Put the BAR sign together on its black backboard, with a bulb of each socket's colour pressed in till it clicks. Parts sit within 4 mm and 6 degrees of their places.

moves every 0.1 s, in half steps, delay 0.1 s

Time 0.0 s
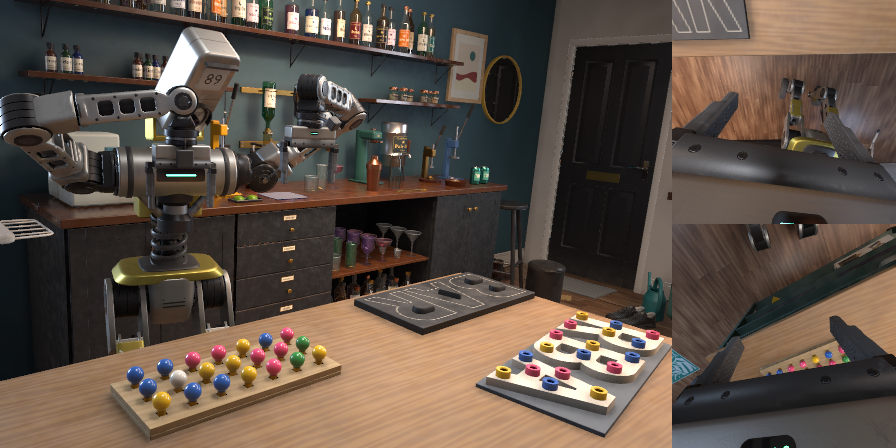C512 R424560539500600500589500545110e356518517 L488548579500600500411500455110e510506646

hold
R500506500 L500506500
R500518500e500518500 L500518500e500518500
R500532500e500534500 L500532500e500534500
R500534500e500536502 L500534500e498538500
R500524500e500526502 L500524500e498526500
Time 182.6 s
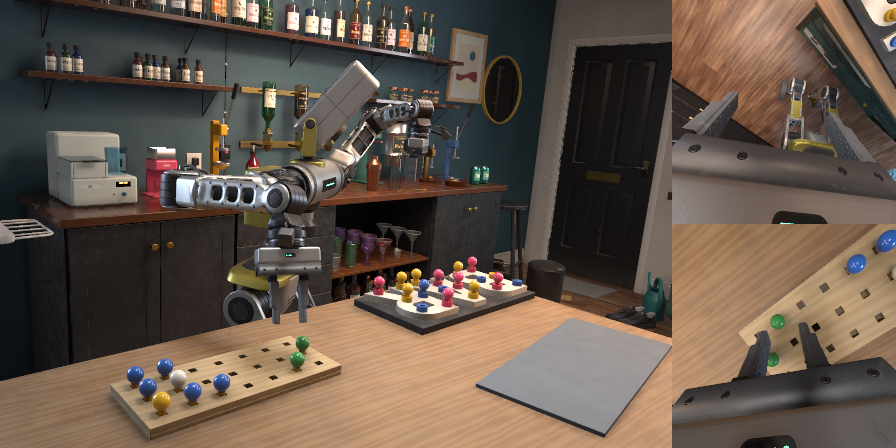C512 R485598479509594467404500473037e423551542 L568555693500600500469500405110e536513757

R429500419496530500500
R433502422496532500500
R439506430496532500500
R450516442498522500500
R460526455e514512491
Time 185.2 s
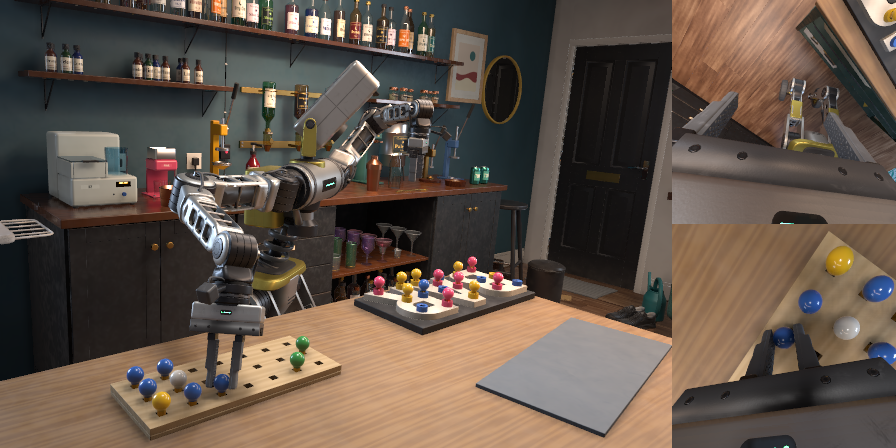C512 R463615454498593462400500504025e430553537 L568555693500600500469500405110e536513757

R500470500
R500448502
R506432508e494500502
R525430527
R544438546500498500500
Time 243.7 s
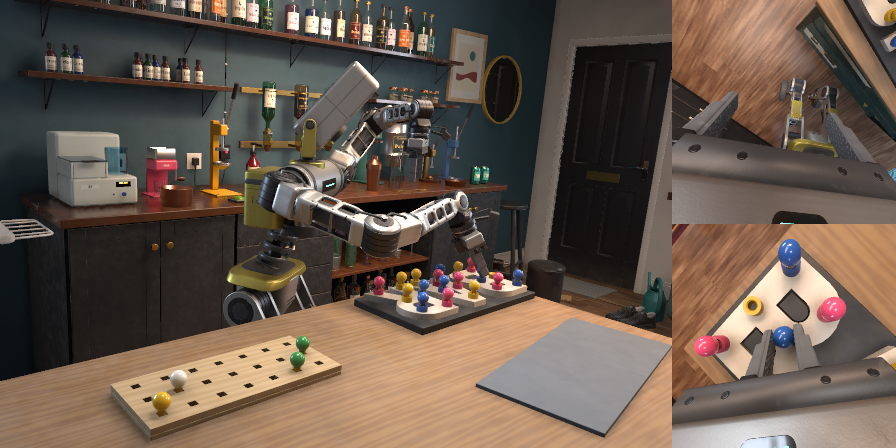C512 R610609619548588506513500401024e533575567 L568555693500600500469500405110e536514757

hold
R502502500500500500500
hold
hold
hold
R500500500
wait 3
R500500500500500500512
hold
hold
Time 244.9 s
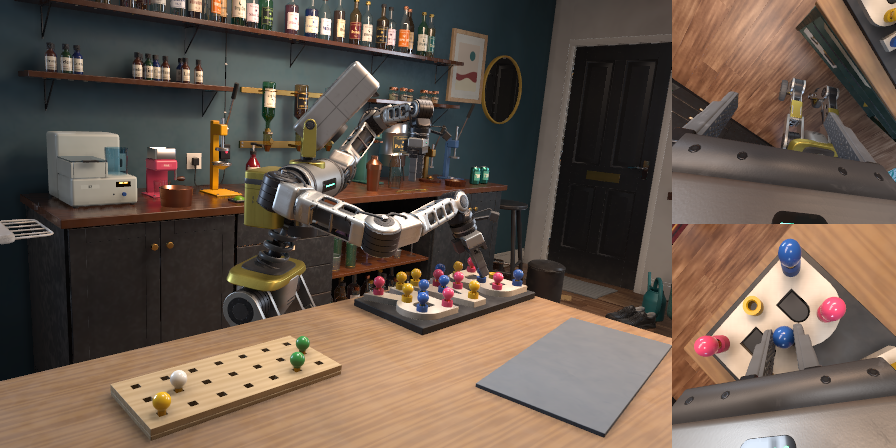C512 R610609619547588506513500401030e533575567 L568555693500600500469500405110e536513757

hold
hold
R500492500500500502500
R500478500
R489462486
R471454467
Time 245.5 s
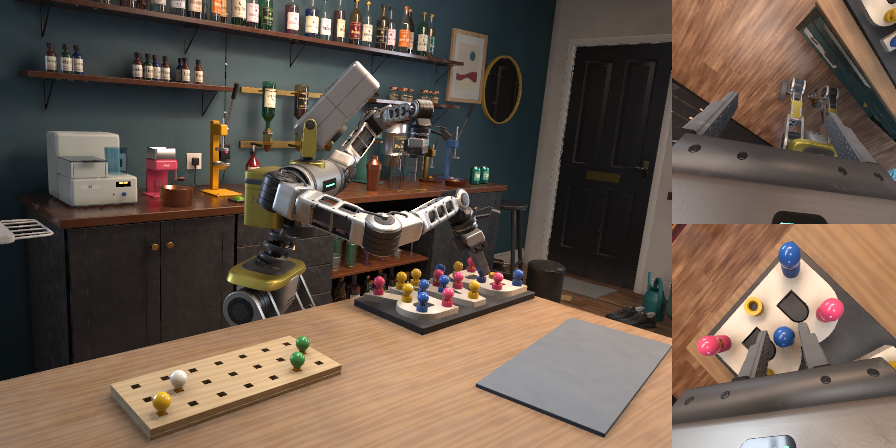C512 R610607619547588506513500401036e533574567 L568555693500600500469500405110e536513757

R454462448500510500500
R443478434500522500500
R437492424498528498500
R431498419498528498500
R425502415500528500500
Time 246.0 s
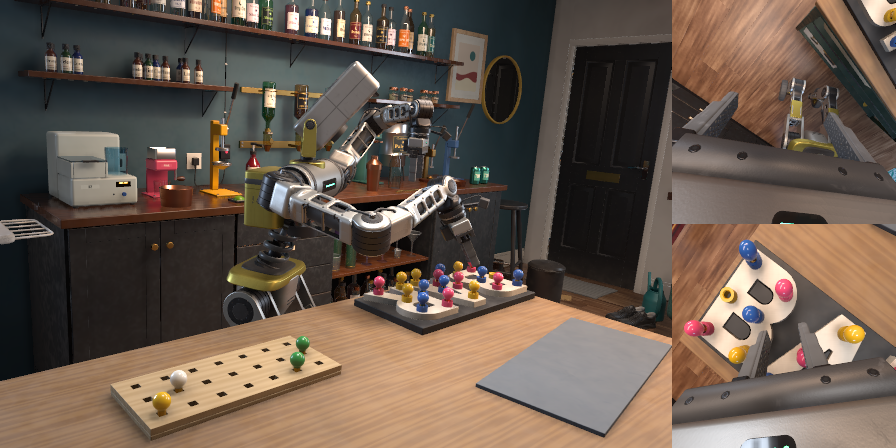C512 R597598604548588499500500400036e525572554 L568555693500600500469500405110e536513757

R425502413500526500500
R425502415500526500500
R425500415500526500500
R423502415498524500500
R425502415498524500500
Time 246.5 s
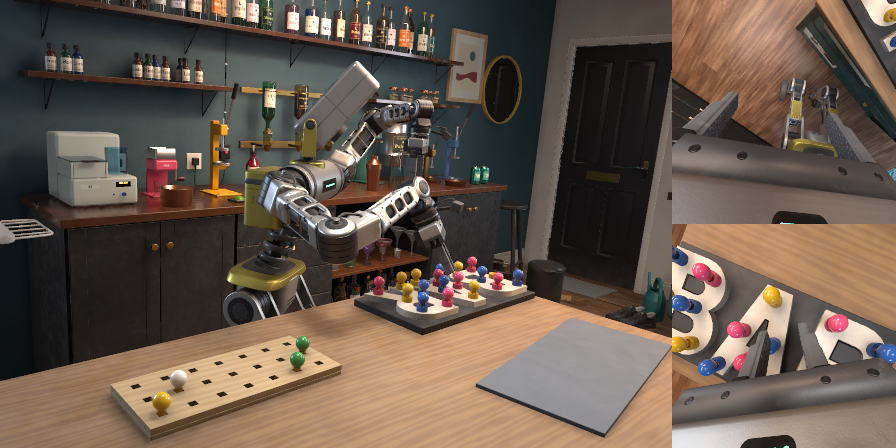C512 R577598581548587488475500403036e505572537 L568555693500600500469500405110e536513757

R425502415500524500500
R425500415500526500500
R425500415498526498500
R425500415498524498500
R423500415500524500500
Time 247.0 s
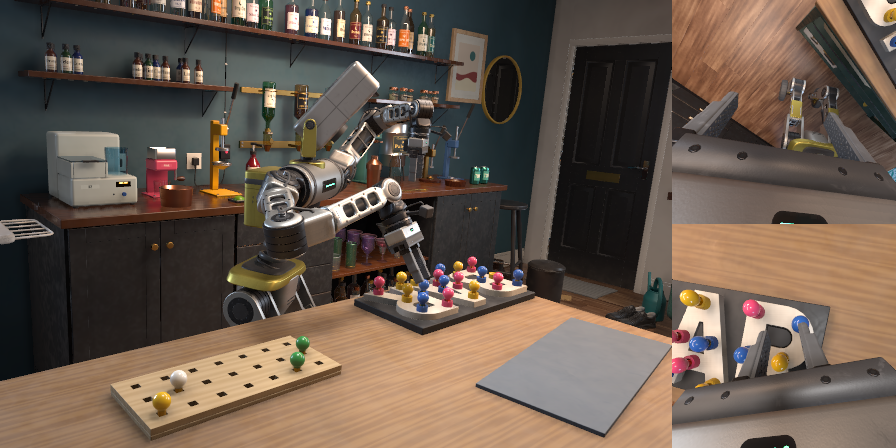C512 R556598558545586476453499411036e477568528 L568555693500600500469500405110e536513757

R425500417500524500500
R425500417500524500500
R425500415500524498500
R423498415498526498500
R423498415498526500500e413456537
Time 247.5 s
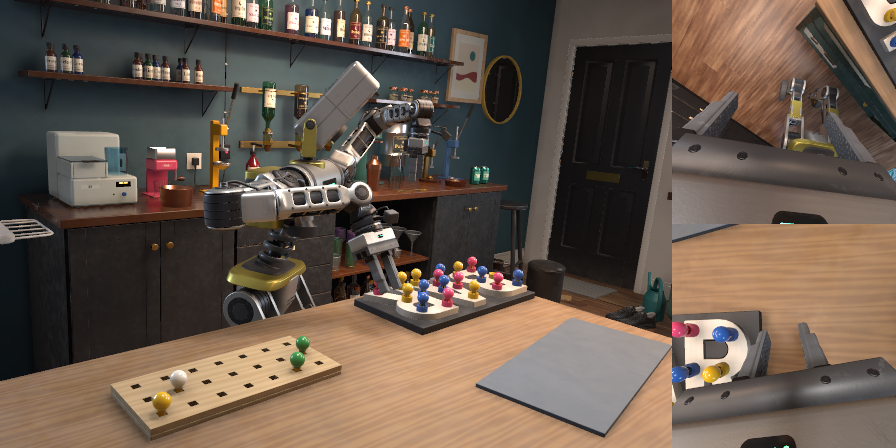C512 R536598535539586466435500424036e446555530 L568555693500600500469500405110e536513757

R423500415498524500500
R423500415498524500500
R423500417498524500500
R423500417498524500500
R423500417498526500500
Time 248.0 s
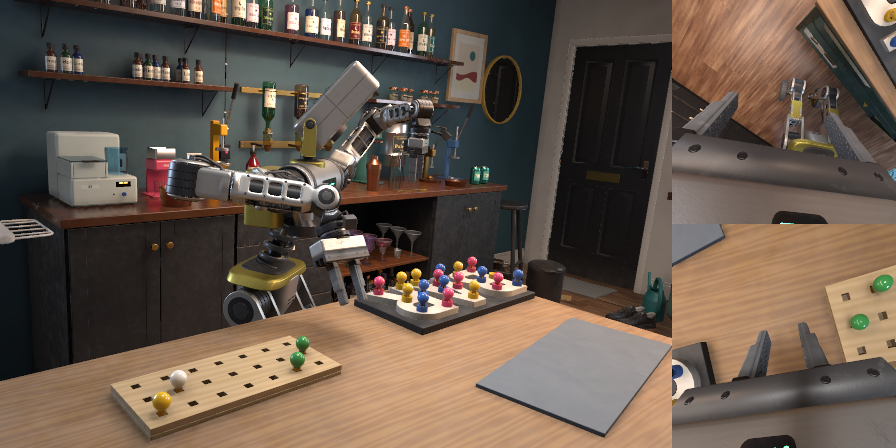C512 R515598512531585457419500441036e426544541 L568555693500600500469500405110e536513757

R423500417498526500500
R423500417498524500500
R423498417498524500500e483496519
R423498417498524500500e486502513
R423500417498524500500
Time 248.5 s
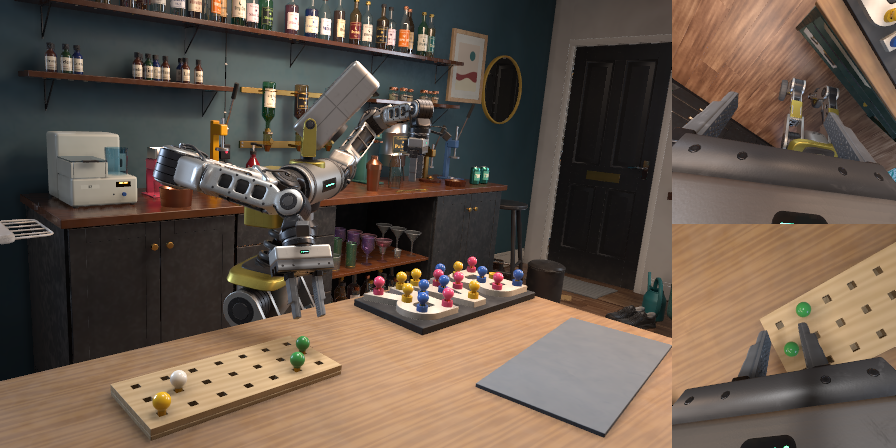C512 R493598489520584450408499462036e419540548 L568555693500600500469500405110e536513757

R423500417498524500500
R421500419498526500500
R423500419498526500500
R423498417498524500500
R423498417498524500500e515518481
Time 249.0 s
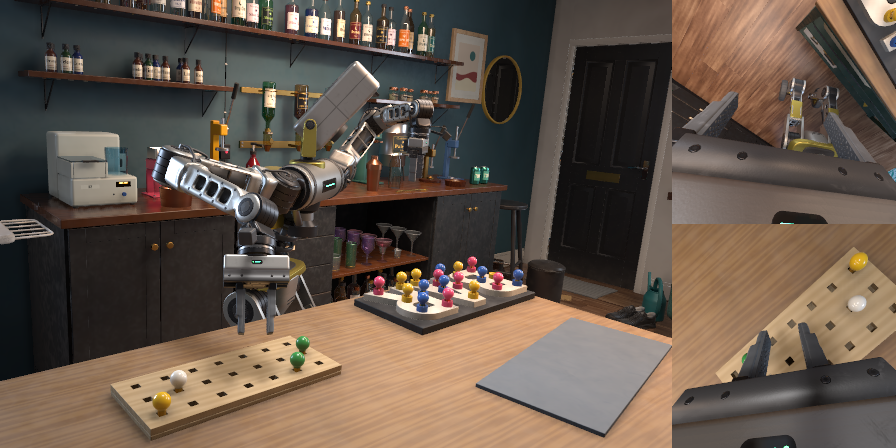C512 R472598467508583445401499484036e419540548 L568555693500600500469500405110e536513757

R423500419498524500500
R427502425496528500500
R433502430496532500500
R442508438496524500500
R450518446498512500500
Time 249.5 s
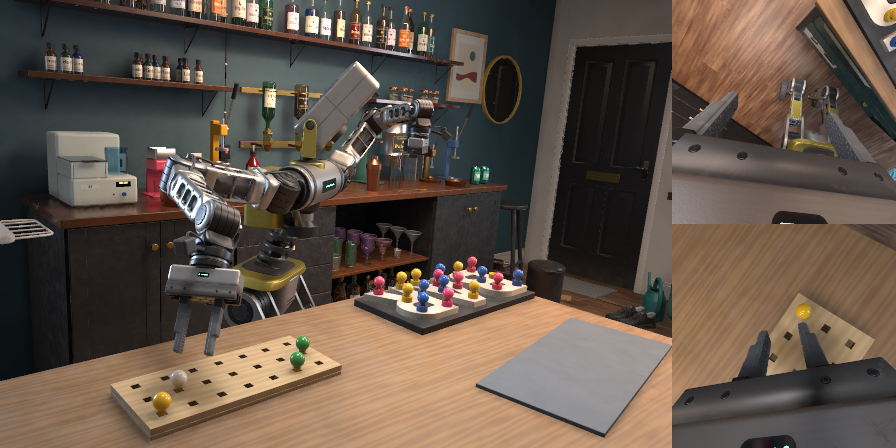C512 R451598445494582444400499510036e425544542 L568555693500600500469500405110e536514757

R467526461
R485528483
R498520496
R500508500
hold
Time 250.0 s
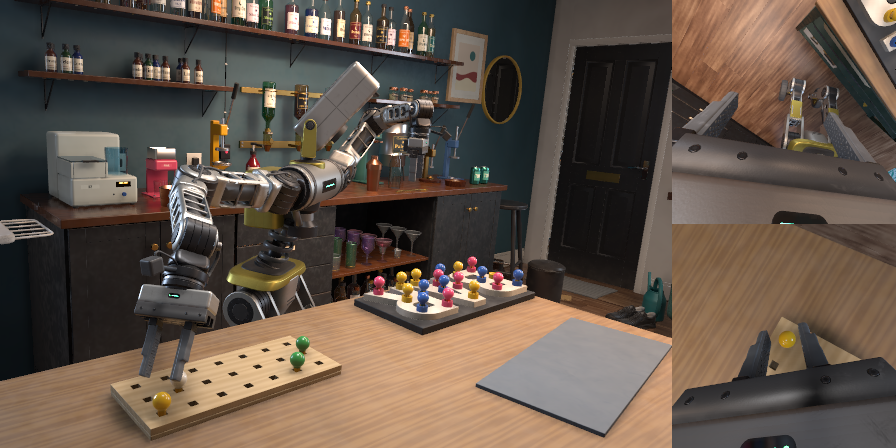C512 R444604437491582443401499515036e431549537 L568555693500600500469500405110e536514757

hold
R500514500
R500530500
R502540500
R500542500
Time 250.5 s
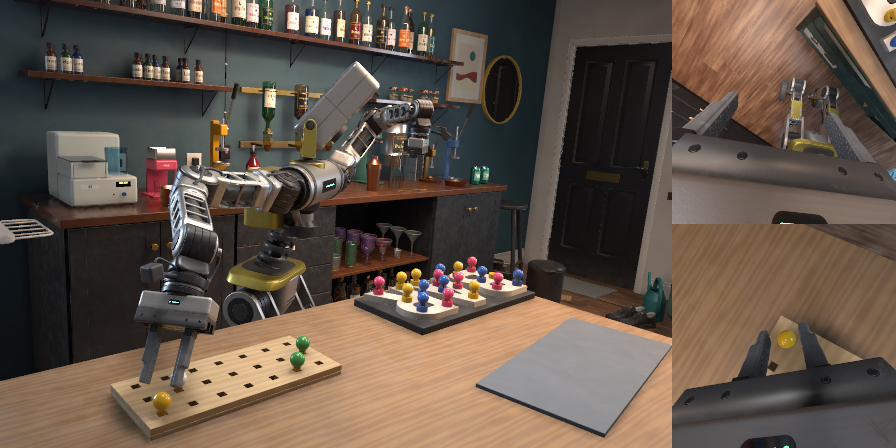C512 R444608437491582443401499515036e432550537 L568555693500600500469500405110e536514756

R500534500
R500522500
hold
R500502500
R500500500500500500479
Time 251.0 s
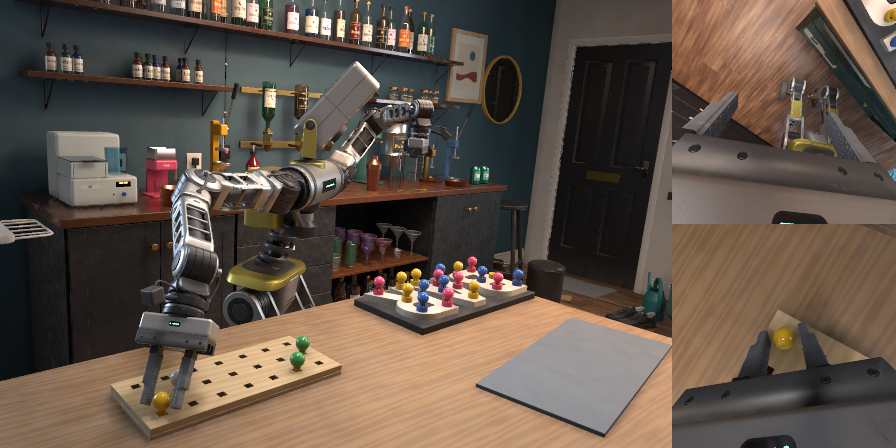C512 R444615437491582443401500515036e433551536 L568555693500600500469500405110e536514756

hold
hold
hold
R500498500
R500484500
R500468502
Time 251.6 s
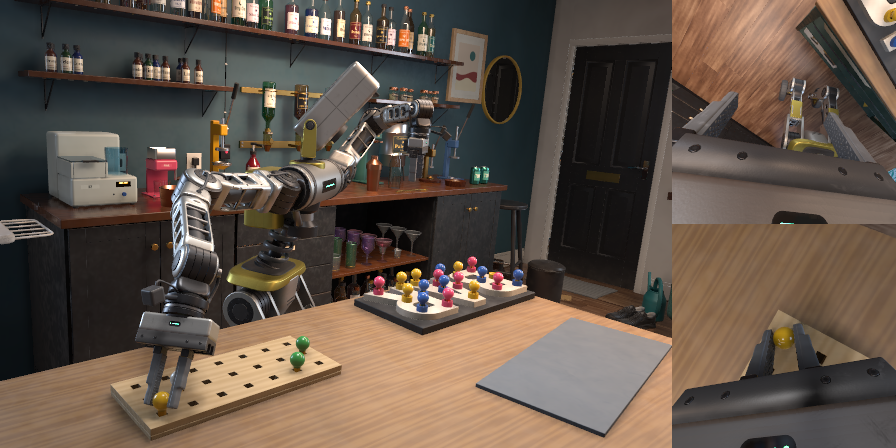C512 R444614437491582443401499515025e433551536 L568555693500600500469500405110e536514756

R502446504e484492511
R508430510e480490513
R527428529500498498500
R548440548500492500500
R560460562500482500500
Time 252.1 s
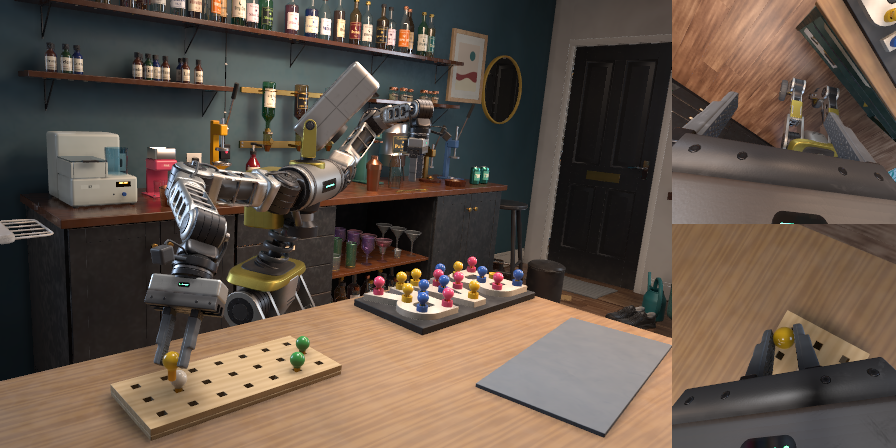C512 R450597443493582443401500512025e426545541 L568555693500600500469500405110e536514756

R569482569500472500500
R575496575502470500500
R579502581502472500500e473488527
R579502583502474498500e479494521
R579502583502476498500e485494517
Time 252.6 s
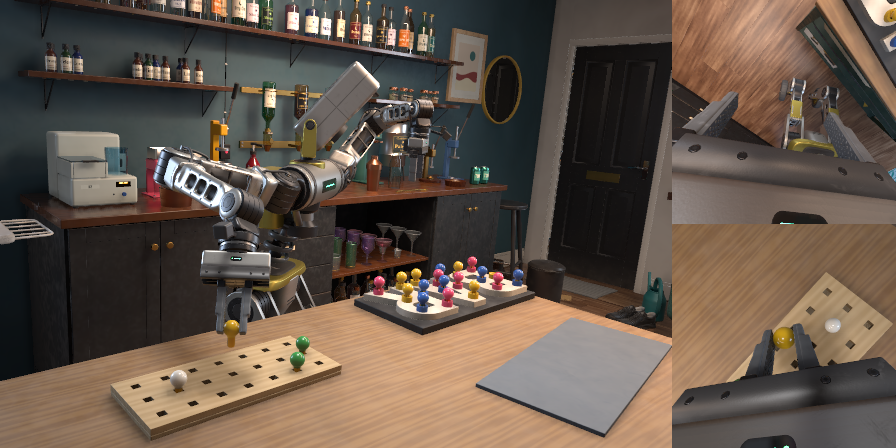C512 R468594461505582442401499490025e419541547 L568555693500600500469500405110e536513756

R579504583502476500500e492494510
R581504583500476500500e498494504
R579502583500476500500
R579500583502476500500
R579502583502476500500
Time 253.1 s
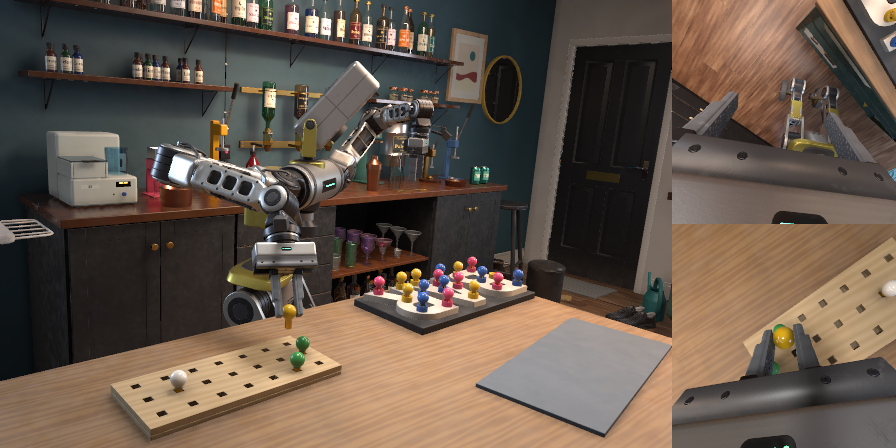C512 R489595484518582445405499468025e417539550 L568555693500600500469500405110e536513756

R579502583502476500500e511510484
R579500583500476500500e517516477
R579500583500476498500e529520471
R579502583502476500500
R579500583502476500500
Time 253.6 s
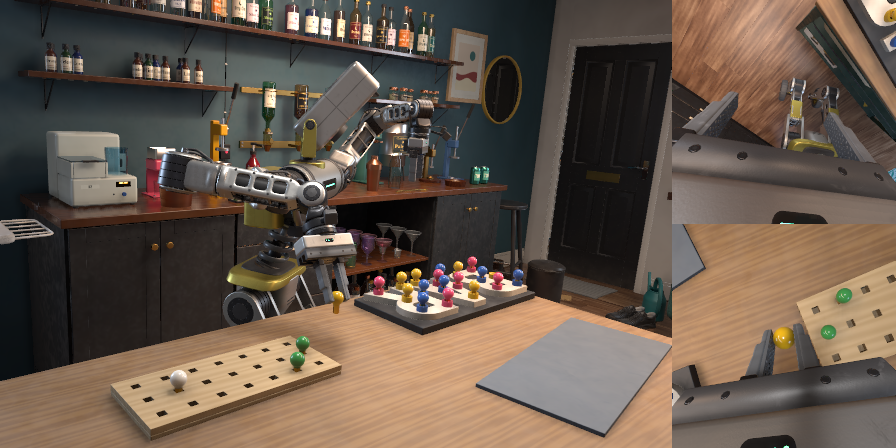C512 R511595507530582451415500448025e422542545 L568555693500600500469500405110e536513757

R579500583500476500500
R577500583500476498500
R577502583500476500500
R577502585500476500500
R579500585500476500500
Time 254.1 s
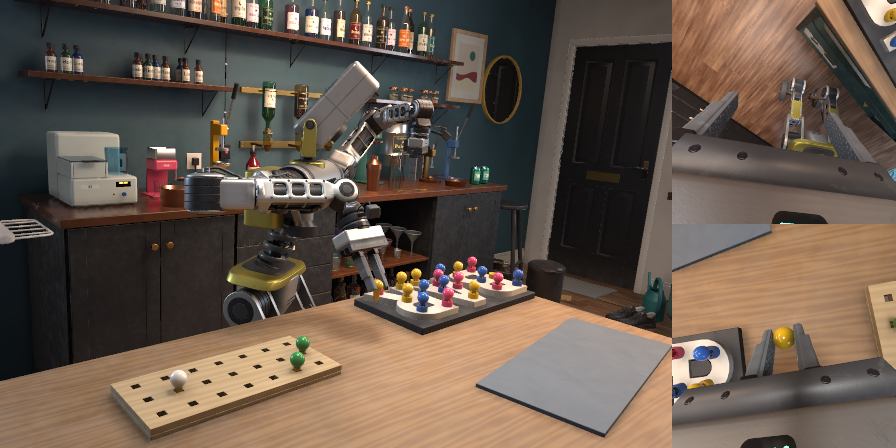C512 R532595530540582459429499430025e438550533 L568555693500600500469500405110e536513757

R577500583500476500500
R577500583502476500500
R577500585502476498500e612548494
R579500585500476498500e616540506
R577500585500476500500e613534514
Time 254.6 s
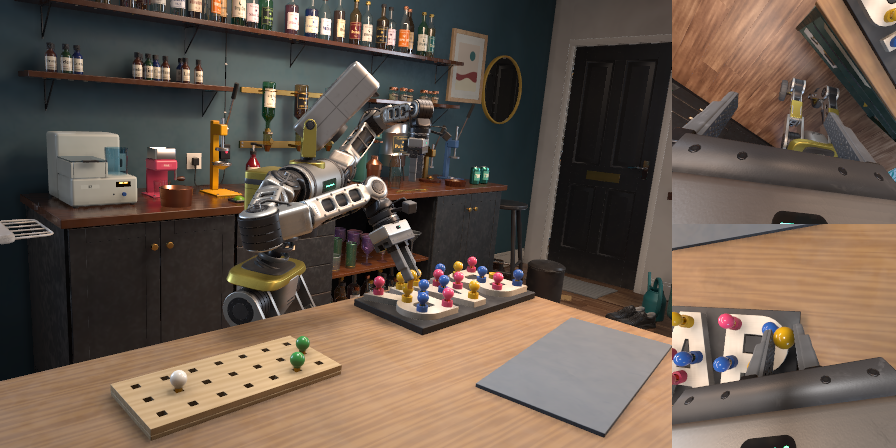C512 R553595553549582469446500416025e468566527 L568555693500600500469500405110e536513757

R577500585500474500500
R577500585500474500500
R577500585500476498500
R575500585500476498500
R575500585500476500500
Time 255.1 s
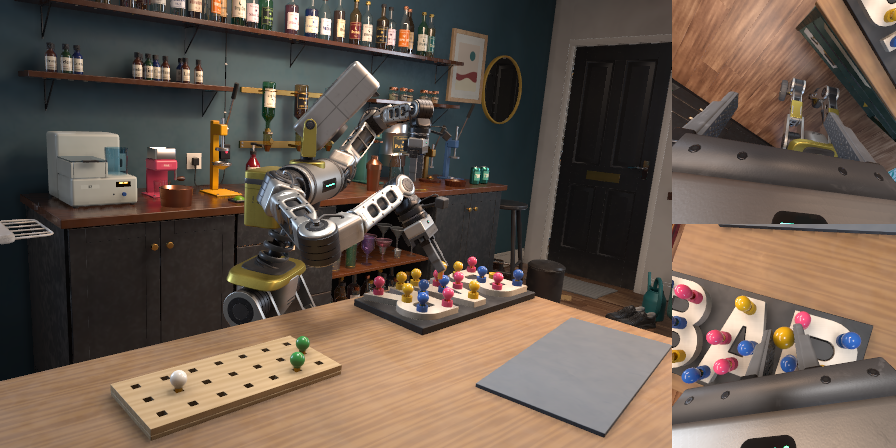C512 R574595576554582481467500406025e497573534 L568555693500600500469500405110e536513757

R575500585500476500500
R575500587502476498500
R575498585502476498500
R575500585500476500500
R575500585500476500500
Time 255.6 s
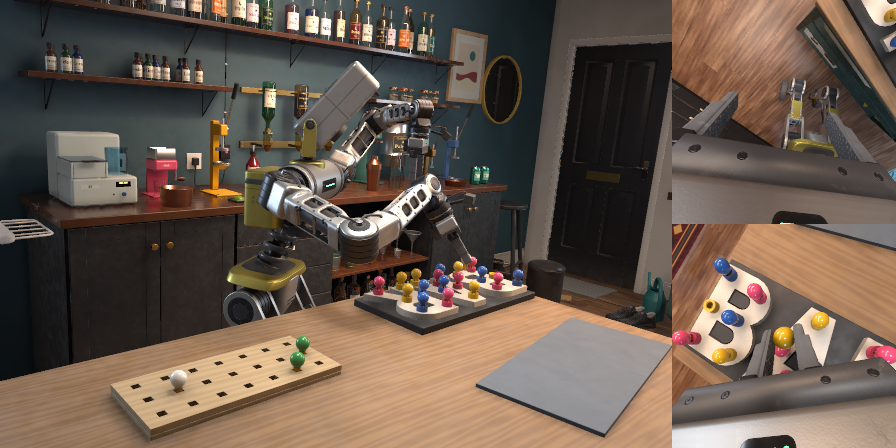C512 R595595600557582494489500401025e519574549 L568555693500600500469500405110e536513757

R575500585500476498500
R575498583502476498500
R569502577502472498500
R561510570502472498500
R550524556500482498500
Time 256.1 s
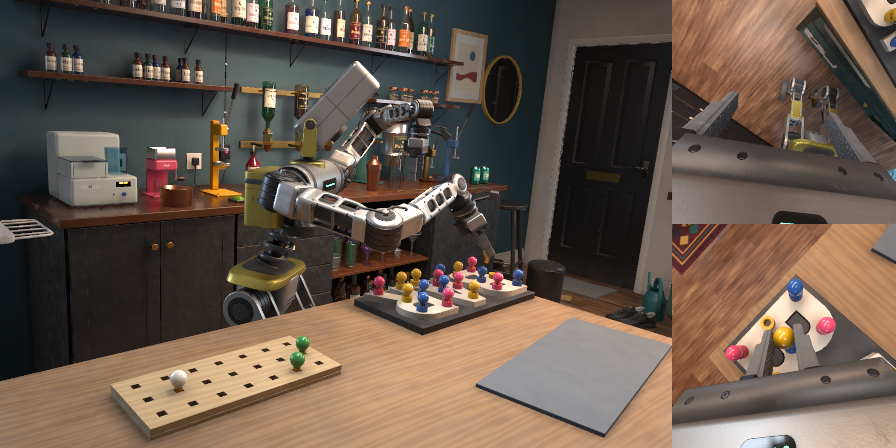C512 R616596624556582509516500401025e535571571 L568555693500600500469500405110e536513757

R540534543
R523536523
R508532506502500500500
R502518498
hold
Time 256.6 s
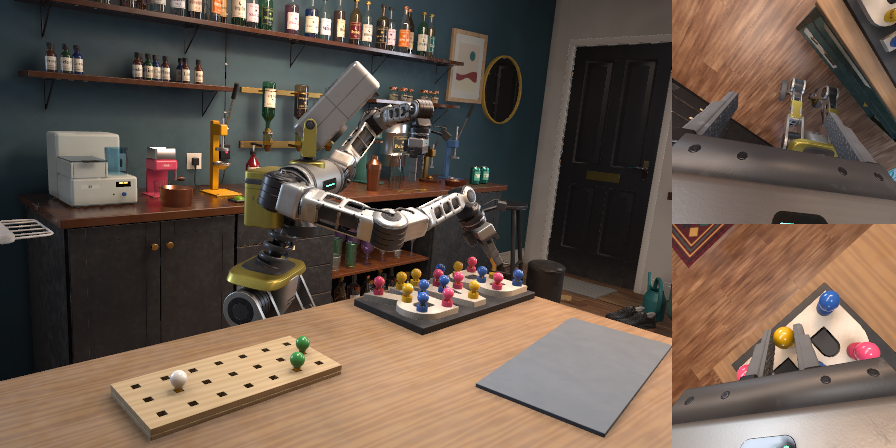C512 R622604630556582511519500402025e537573578 L568555693500600500469500405110e536513757

hold
R500506498
R500512498
R500516500
R500516500
R500516500
